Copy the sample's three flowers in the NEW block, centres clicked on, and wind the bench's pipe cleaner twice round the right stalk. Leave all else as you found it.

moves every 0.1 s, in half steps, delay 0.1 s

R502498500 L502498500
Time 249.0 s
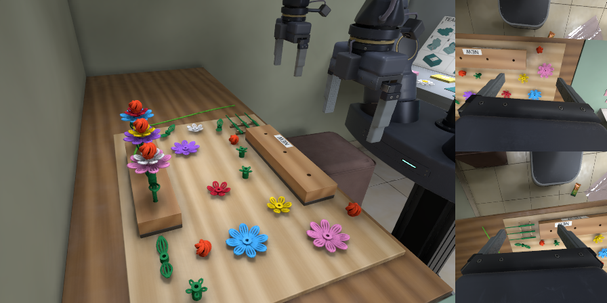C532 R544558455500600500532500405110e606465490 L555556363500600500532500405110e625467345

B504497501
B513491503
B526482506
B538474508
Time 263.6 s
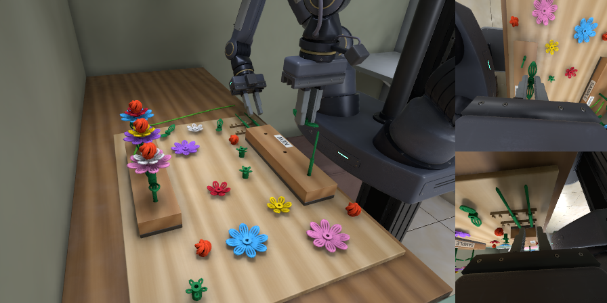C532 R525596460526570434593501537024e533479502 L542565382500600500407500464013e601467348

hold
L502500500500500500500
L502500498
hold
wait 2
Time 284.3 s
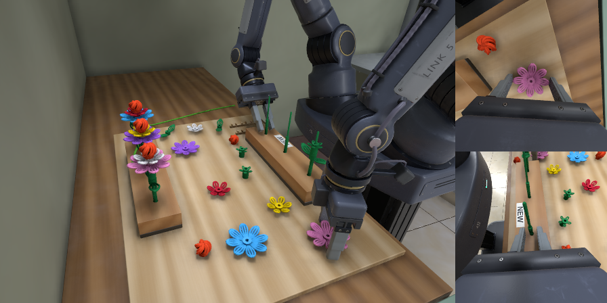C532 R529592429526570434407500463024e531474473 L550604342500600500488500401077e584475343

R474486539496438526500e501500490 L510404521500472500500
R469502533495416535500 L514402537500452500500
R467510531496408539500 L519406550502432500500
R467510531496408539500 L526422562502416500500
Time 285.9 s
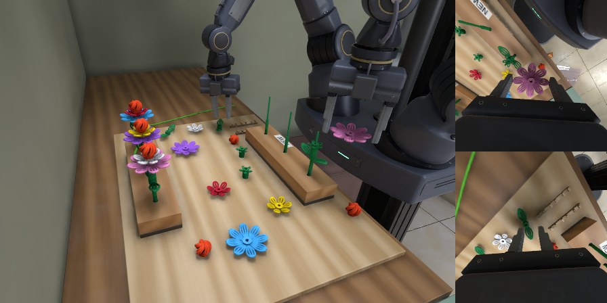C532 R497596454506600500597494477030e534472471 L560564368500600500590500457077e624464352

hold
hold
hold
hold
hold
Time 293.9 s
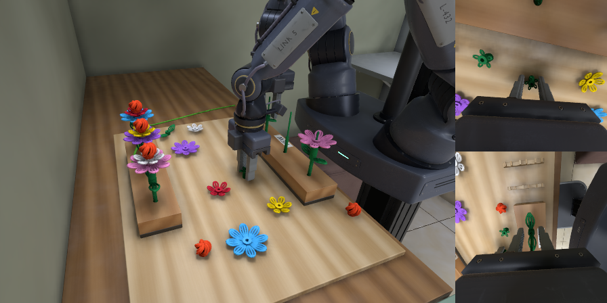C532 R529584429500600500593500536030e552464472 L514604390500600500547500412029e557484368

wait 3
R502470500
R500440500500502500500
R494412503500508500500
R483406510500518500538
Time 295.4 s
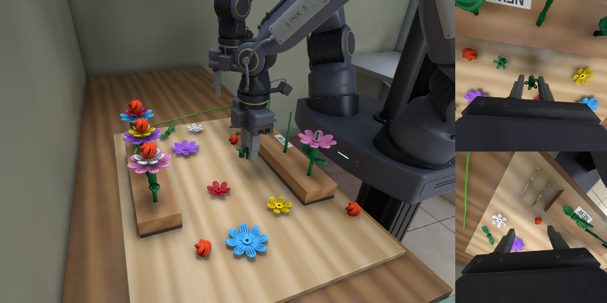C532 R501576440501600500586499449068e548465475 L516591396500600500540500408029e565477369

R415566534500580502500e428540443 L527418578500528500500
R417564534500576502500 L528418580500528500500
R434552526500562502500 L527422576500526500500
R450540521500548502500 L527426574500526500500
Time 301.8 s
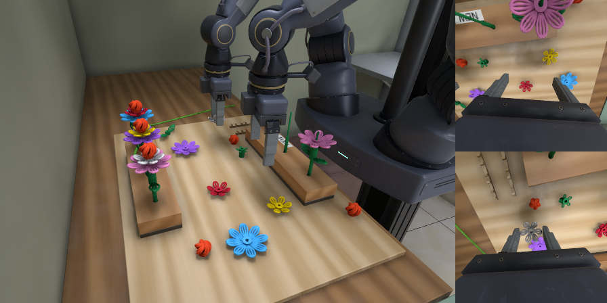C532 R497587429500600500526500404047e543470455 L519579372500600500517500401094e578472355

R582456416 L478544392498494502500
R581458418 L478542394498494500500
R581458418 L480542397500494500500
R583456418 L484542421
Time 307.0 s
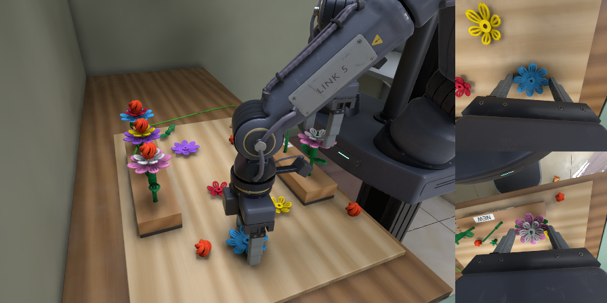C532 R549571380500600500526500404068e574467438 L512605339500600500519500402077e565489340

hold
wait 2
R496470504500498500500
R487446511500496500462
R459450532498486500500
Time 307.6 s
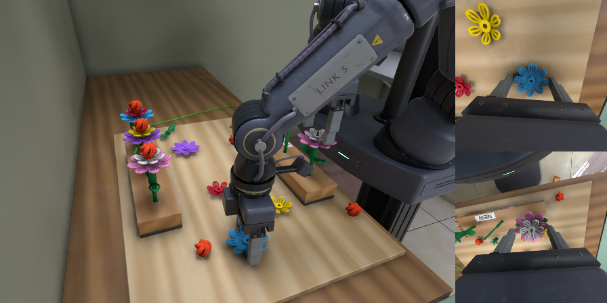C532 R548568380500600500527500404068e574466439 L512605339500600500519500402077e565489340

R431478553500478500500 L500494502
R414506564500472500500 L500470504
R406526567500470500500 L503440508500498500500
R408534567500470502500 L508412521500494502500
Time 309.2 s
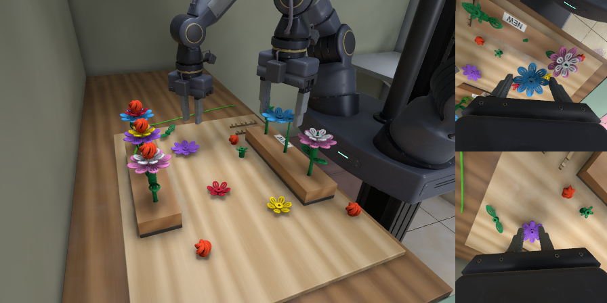C532 R475588430500600500589500454030e529477458 L531564390500600500572500430077e591465362

R413532560500470500500 L540462603500464500500
R427528551500476502500 L540476603502464500500
R447520537500482502500 L537498591502468500500
R472510519500490502500 L526528560500478500500
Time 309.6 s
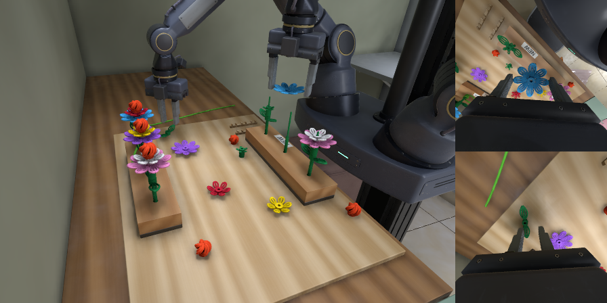C532 R458595442501600500596500472030e517487463 L538558412500600500587500451077e595463369

R493502507 L513544527500490500500
L505534506
L502512500502500500500
hold
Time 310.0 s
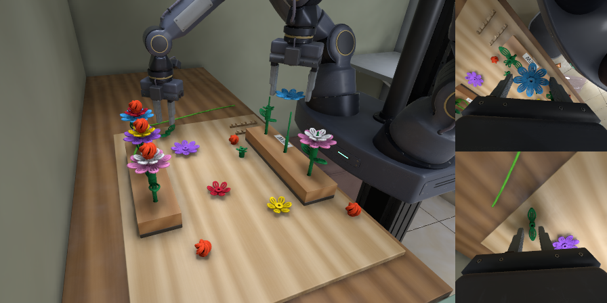C532 R456596443500600500597500475030e515490464 L540564418500600500591500457077e591463375

hold
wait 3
R504498496 L504500498
hold
L502498498
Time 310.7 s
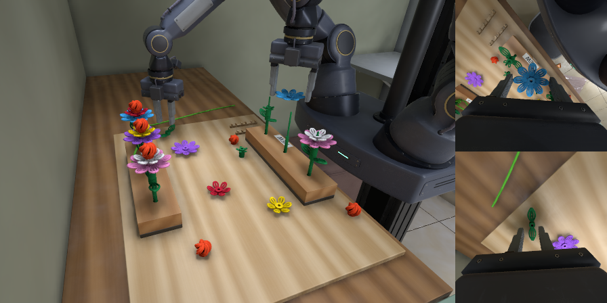C532 R456596443500600500597500474030e515490464 L540565417500600500590500457077e591463375

hold
hold
hold
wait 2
R502516500500502500500 L489502513
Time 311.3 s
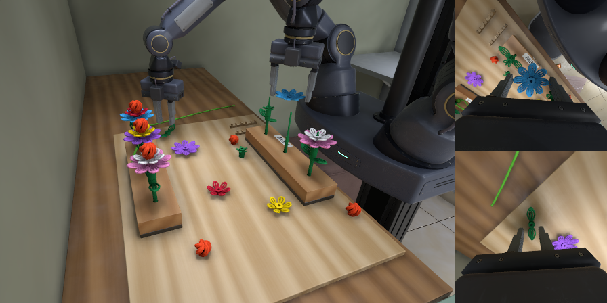C532 R456596443500600500597500474030e515490464 L540564417500600500590500457077e591463375

R504534502500506500500 L477502528
R504546504500508500500 L468504539
R504540504500506500500 L466504541
R504524502 L468504539
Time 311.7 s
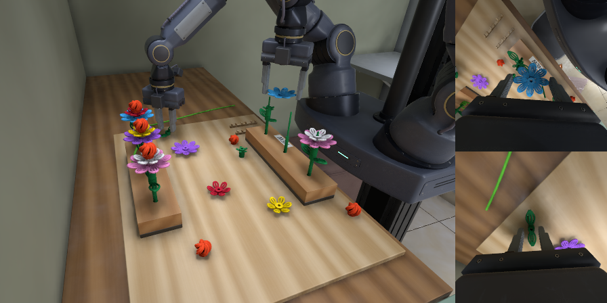C532 R456603443500600500596500471030e513493463 L535565423500600500590500457077e587465379

R502508500500502500483 L473502533
L484504520
L495508507
L502512500
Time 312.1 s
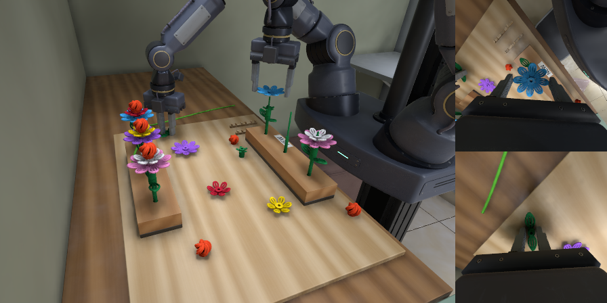C532 R456605443500600500595500470016e511494463 L530566429500600500590500457077e581467384

L504514498
L502510498
L502504498
hold
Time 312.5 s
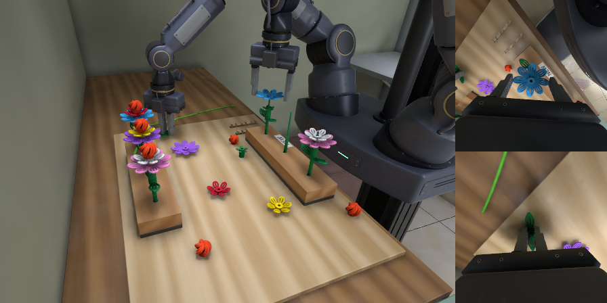C532 R456605443500600500595500470014e511494463 L530569429500600500590500457077e580468385

hold
R502498500500500500497 L502510500
R502498500500500500496 L502522500
R502498500500500502509 L502528500
L504524500500500500517
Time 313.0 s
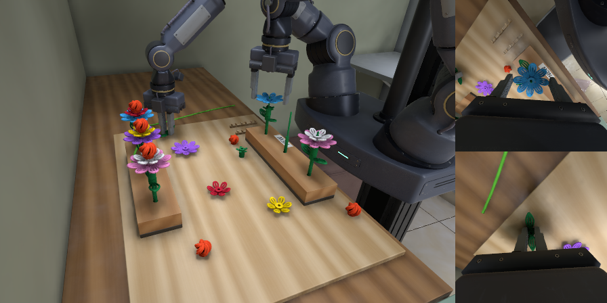C532 R456605443500600500595500470013e511494463 L530572429500600500590500457077e579468386

R502498500500500500500 L504514498
hold
hold
R504498498
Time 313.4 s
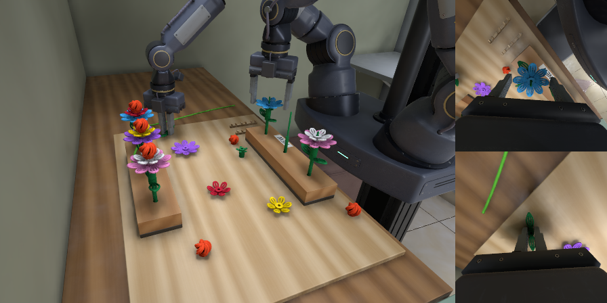C532 R456605443500600500595500470013e511494463 L530575429500600500590500457088e577469387

hold
R502498500
hold
R510486495500498500500 L504484498
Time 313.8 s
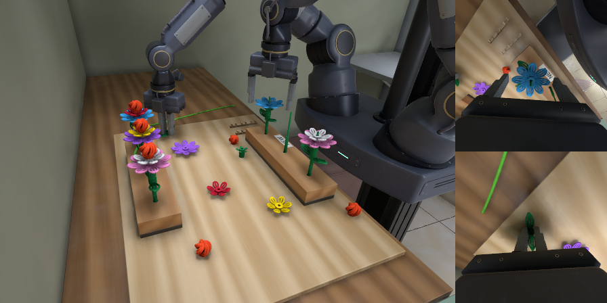C532 R456605443500600500595500470013e511494463 L530575429500600500590500457094e577469387

R523466486500494500500 L505454493500502500500
R548450471500488500500 L514430479500510500460
R576448457500482500500 L528422451500520500460
R595448445500478500500 L543436422500530500460
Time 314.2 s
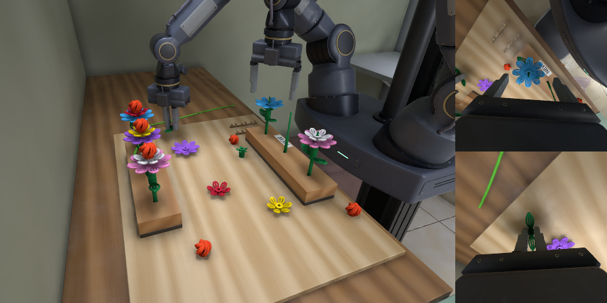C532 R463599440500600500597500475013e515489463 L532565426500600500588500453094e582467383

R601448440500476500500 L555466402500538500500
R601448440500476500500 L558492394500544500460
R599448442500476500500 L558504392498546500469
R599450444500476500500 L560506394498546500500
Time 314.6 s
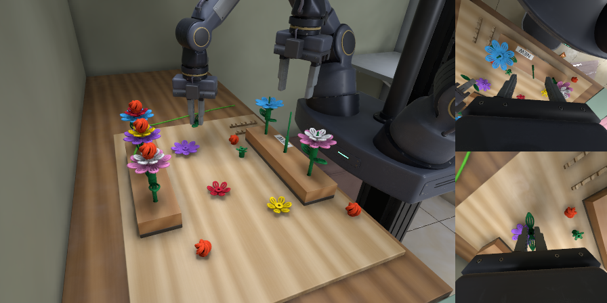C532 R483588428500600500600500492013e528477462 L542559406499600501572501431054e596462367

R599448442500476498500 L560508392498546498500
R599448442500476498500 L560508392500546498500
R599448442500476500500 L558508392500546500500
R599450444500476500500 L558516396498544500500
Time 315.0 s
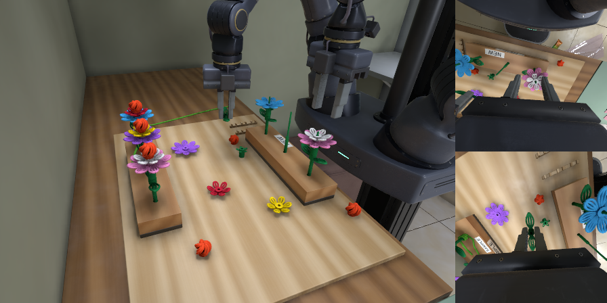C532 R503578416500600500600500509013e540470463 L554560384500600501545501411043e614463355

R599450444500476498500 L557530398498542500500
R597450445500476498500 L548554411498538498500
R597450445500476500500 L538580430498530500500
R586462452500478500500 L526602451498520500500
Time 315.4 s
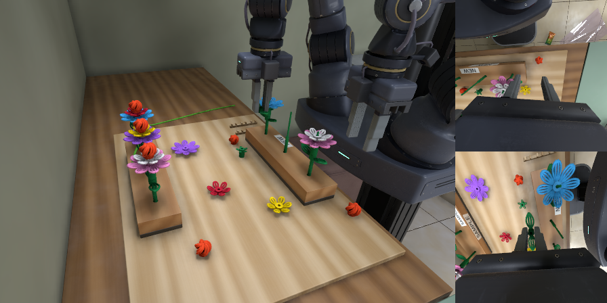C532 R523567404500600500596500526013e549465464 L565569364500600501518501402043e628465352

R565484464500484498500 L513614473498512500500
R538500478500490498500 L505606491
L502586500
R506500499 L502554504
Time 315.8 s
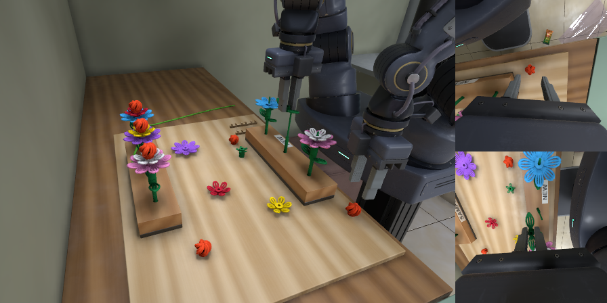C532 R535564397500600500593500536013e553464462 L568591359500600500511500401043e610464351

L500524502
hold
R502500502 L500498502500500500500
hold
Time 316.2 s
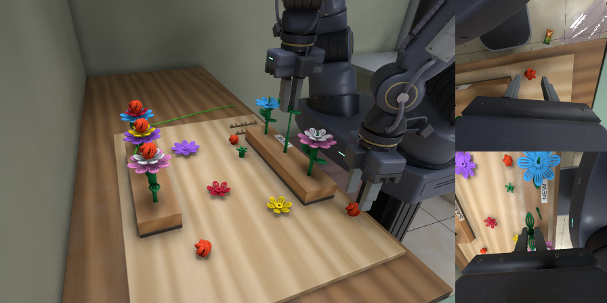C532 R535564397500600500593500537013e553464462 L568596359500600500511500401043e599466351

hold
L502500500
hold
hold
hold
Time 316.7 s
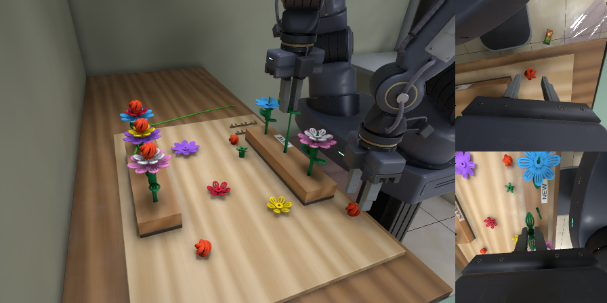C532 R535564397500600500593500536013e553464462 L568596359500600500511500401043e599466351

hold
R500500504 L500498504
hold
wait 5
R509500515 L502518502
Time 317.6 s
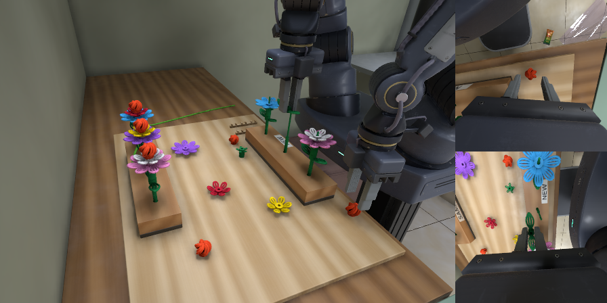C532 R535564398500600500593500536013e553464462 L568596359500600500511500401043e599466351

R517504529 L502538502
R519504534 L502544504
R519504530 L502540504
R514506519 L502524502
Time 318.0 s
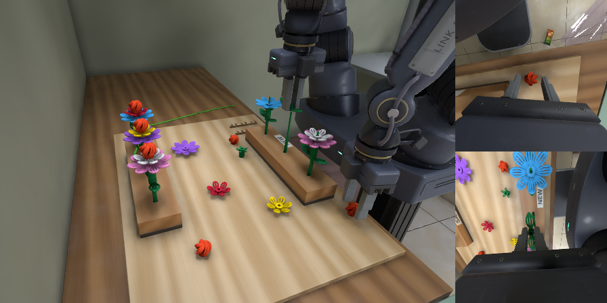C532 R538565403500600500593500536013e554463465 L568603359500600500511500401043e589469352

R507508509 L502508500500500500482
R502512502
R502516502 L502498502
R500512502 L502500502
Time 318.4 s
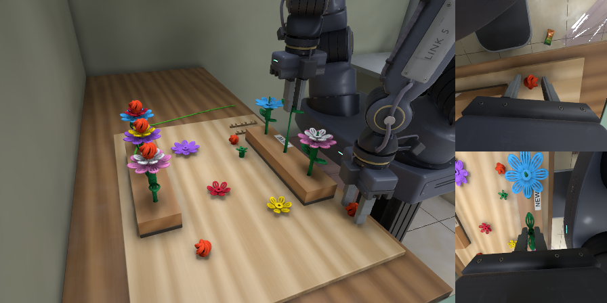C532 R539567404500600500593500536013e555463466 L568605359500600500511500401043e584470353

R500504502
hold
hold
hold
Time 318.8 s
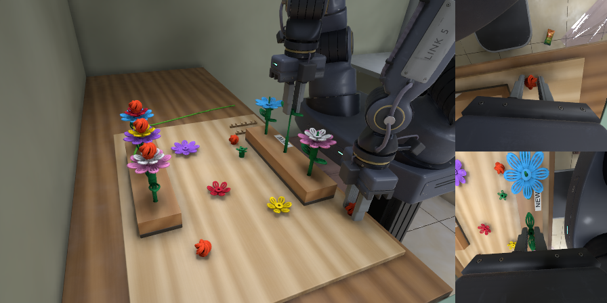C532 R539569404500600500593500536013e554463465 L568605359500600500511500401026e584470353

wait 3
R502518502e502502484
R502538502
R502550500
R500552502
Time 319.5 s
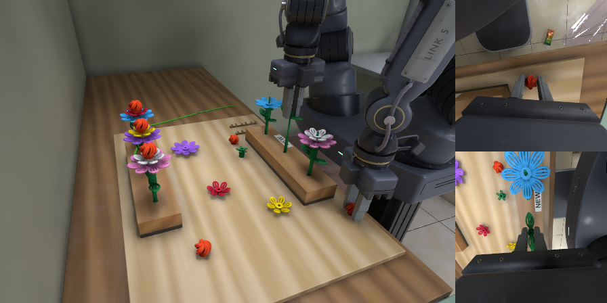C532 R539572404500600500593500536013e554464463 L568605359500600500511500401026e584470353

R500548502
R502542502500500500517
R502526502
hold
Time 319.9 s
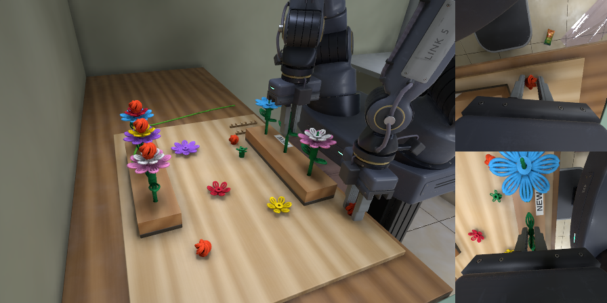C532 R539583404500600500593499536013e551466455 L568605359500600500511500401026e584470353

hold
hold
hold
R500472500500502500500 L500474502
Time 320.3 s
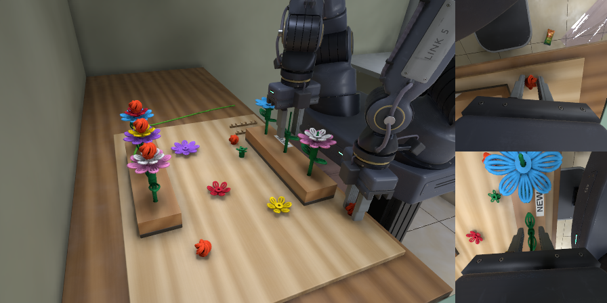C532 R539584404500600500593500536030e551466455 L568605359500600500511500401026e584470353

R498442502500508500514 L500444502
R490412505500524500500 L502414500
R479406510500546500500 L500400502
R461426514500572502500 L494392505500498500500
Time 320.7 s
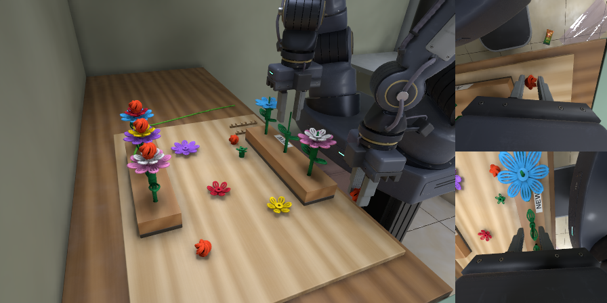C532 R537571405500600500597500525030e554464462 L568593359500600500511500401026e600466350

R452458519500592500500 L485392509500494500500
R448490519500600500500 L463404518500486500500
R444508519500606500500 L438414526500480500500
R446518519500602500500 L421434534500474500500
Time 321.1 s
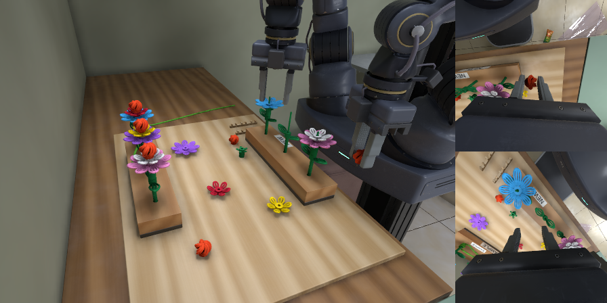C532 R528564408500600500592500461044e557463468 L563572362499600500518500402026e623464352

R446526519500602500500 L415452536500472500500
R448548519500600502500e489508453 L429478531500476500500
R454570518500592502500 L454500520500484500500
R467590513500570500500 L479506510
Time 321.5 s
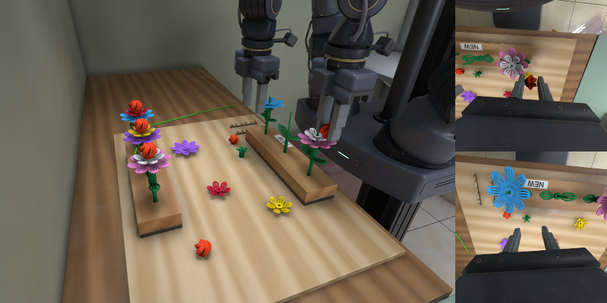C532 R516572412500600500544500410044e555464461 L547564368500600500534500406026e613463353

R479600510500544500500
R491590507500522500500
R498568504
R502536502
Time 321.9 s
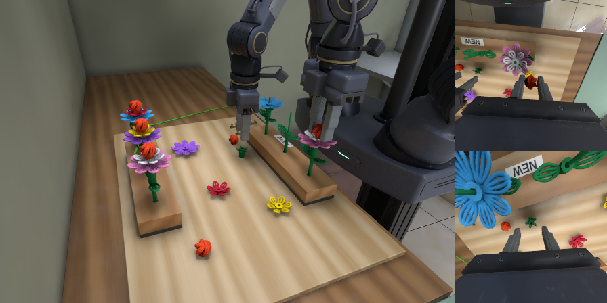C532 R512591413501600500516500401044e547470448 L546565368500600500536500407026e610463353

hold
R502498500
hold
hold
hold
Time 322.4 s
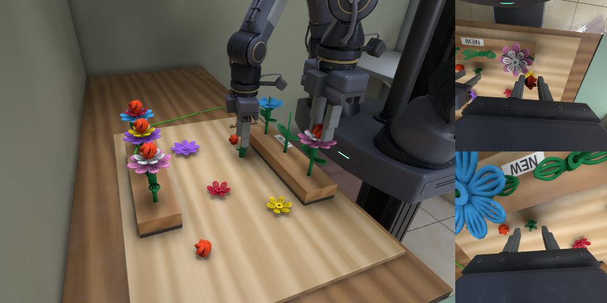C532 R512594413501600500516500401044e545471445 L546565368500600500536500407026e610463353

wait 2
R502520500 L508500525
R502540500 L514500547
R502550502 L517500557
R502546502500502502500 L517500553
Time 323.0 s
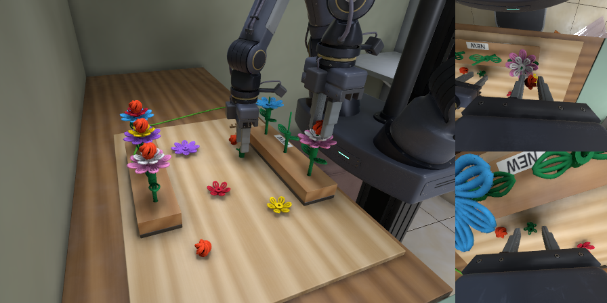C532 R512599413501600500516500401044e543473443 L547565374500600500536500407026e610463354

R502528502 L511504533
R502510502500500500484 L505506514
L500506502
L500506500
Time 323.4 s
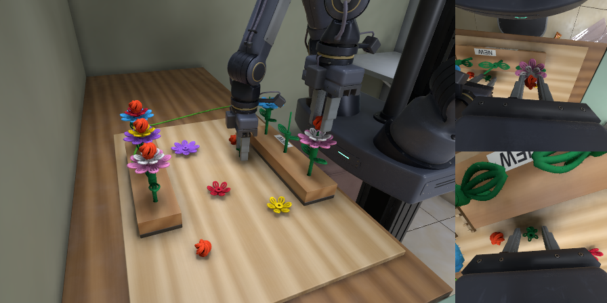C532 R512604413500600500516500401044e540477439 L549566380500600500536500407026e609463355

L502506500
L502506502
hold
hold
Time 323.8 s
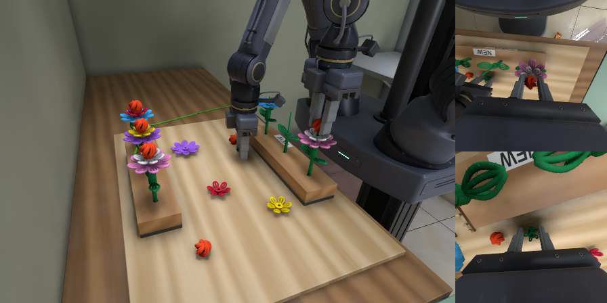C532 R512604413500600500516500401031e540477439 L549567380500600500536500407026e608463355

hold
hold
L502500502
L502502502500500500514
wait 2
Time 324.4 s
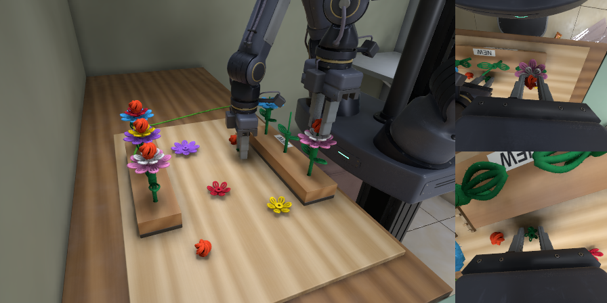C532 R512604413500600500516500401029e540477439 L549567380500600500536500407026e608463355

L502498500
hold
hold
L502496502
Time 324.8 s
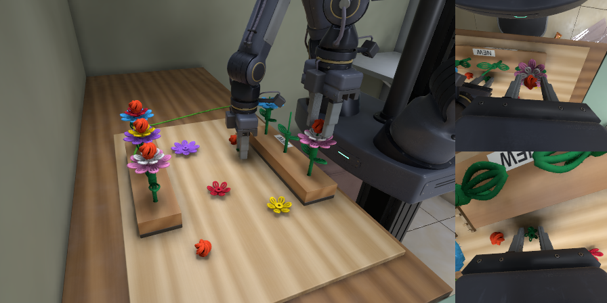C532 R512604413500600500516500401029e540477439 L549567380500600500536500407040e608463355

L502484502
L502470502
L500466500
L500468500500500500468
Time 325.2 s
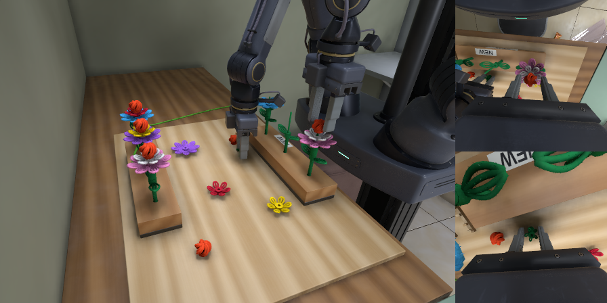C532 R512604413500600500516500401029e540477439 L549564380500600500536500407040e610463355

L502480500
hold
hold
hold
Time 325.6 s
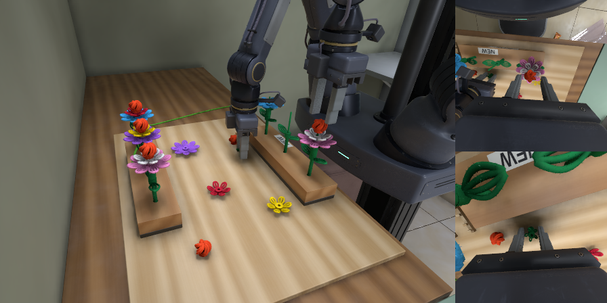C532 R512604413500600500516500401029e540477439 L549560379500600500536500407033e612463354

hold
hold
hold
L500500502
L500504502
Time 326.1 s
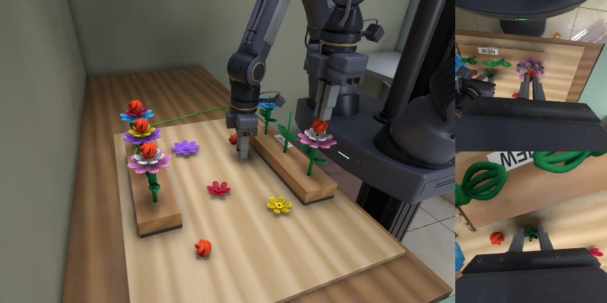C532 R512604413500600500516500401029e540477439 L549560379500600500536500407006e612463354

L502510502
L502514502
L502514502
L502514500
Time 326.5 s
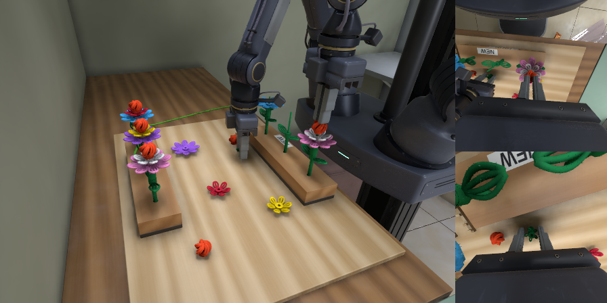C532 R512604413500600500516500401029e540477439 L549562380500600500536500407006e611463355

L502516500
R502498500 L502514500
L504512500
hold
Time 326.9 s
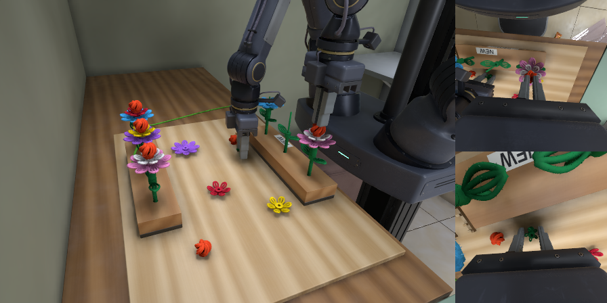C532 R512604413500600500516500401029e540477439 L548564380500600500536500407006e610463355

hold
hold
L490498499500500500540
L472492499500500500540
